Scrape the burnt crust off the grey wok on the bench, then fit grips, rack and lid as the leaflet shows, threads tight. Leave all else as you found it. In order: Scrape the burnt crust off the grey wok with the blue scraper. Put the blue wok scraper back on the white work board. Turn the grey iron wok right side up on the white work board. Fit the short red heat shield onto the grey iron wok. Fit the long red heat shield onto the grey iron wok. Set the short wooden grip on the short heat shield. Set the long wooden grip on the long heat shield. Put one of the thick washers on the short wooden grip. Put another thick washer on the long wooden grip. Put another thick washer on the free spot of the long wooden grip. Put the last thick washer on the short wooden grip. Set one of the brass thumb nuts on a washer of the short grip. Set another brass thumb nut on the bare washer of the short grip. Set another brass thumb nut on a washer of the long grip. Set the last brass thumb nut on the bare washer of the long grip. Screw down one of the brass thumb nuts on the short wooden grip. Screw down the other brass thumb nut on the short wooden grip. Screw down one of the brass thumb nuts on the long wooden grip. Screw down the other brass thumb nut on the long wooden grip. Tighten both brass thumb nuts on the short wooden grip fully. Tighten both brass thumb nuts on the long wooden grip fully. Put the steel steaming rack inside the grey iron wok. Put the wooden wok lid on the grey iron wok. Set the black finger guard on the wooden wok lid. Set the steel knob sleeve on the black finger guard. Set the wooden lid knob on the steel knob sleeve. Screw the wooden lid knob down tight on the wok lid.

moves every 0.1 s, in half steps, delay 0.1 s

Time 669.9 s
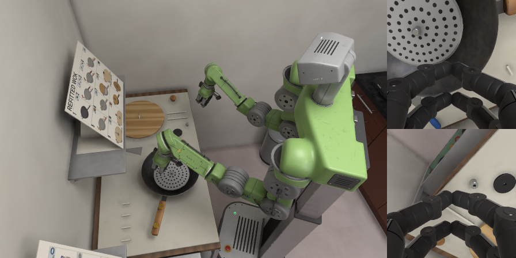C551 R517778524485598513435500424000t518496646i518507646m482504647r482493646e582741468 L462778418483598510451500413000t518506647i518493647m482494647r482507646e539736375

Rt500502499i500495498m500495498r500504498
Ri500496498
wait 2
R503498497m500495497
R503498494
Rm500496498r500504498 Lt500497498i500504498
Rt500502498
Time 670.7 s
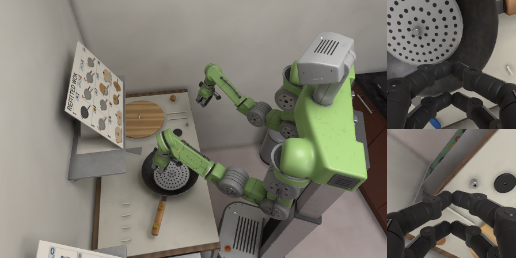C551 R517778524485598513435500424000t518495646i518507646m482505646r482493647e582741468 L462778418483598510451500413000t518506646i518493647m482494646r482507646e539736375

Ri500496498
Lt500497499
R501498499 B500499501
Rm500496498 B500495505
B501488510
